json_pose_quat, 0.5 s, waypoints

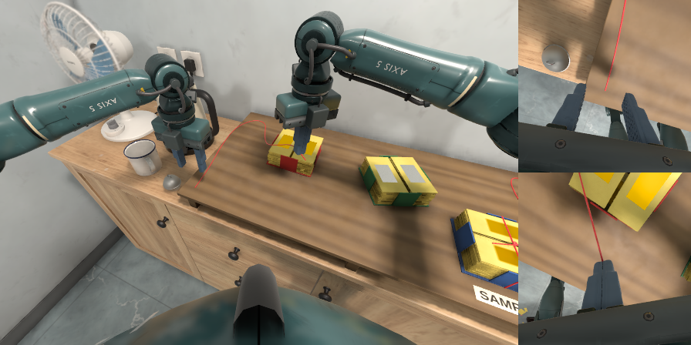R 483 -89 987, 0 1 -100, 36 -93 -1, 0. L 498 163 925, -1 1 -100, -31 -95 -1, 46. Base. Head 0 45. Camera 111 0 1283, 71 0 -71, 0 -100 0
{"right": {"position": [0.483, -0.089, 0.987], "rotation": [0.004, -0.984, -0.181, 0.000], "gripper": 0.000}, "left": {"position": [0.498, 0.163, 0.925], "rotation": [0.005, -0.988, 0.155, 0.005], "gripper": 0.046}, "base": [0.000, 0.000, 0.000], "head": [-0.001, 0.785]}

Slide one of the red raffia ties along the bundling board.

{"left": {"position": [0.501, 0.161, 0.904], "rotation": [0.005, -0.988, 0.155, 0.003], "gripper": 0.022}}
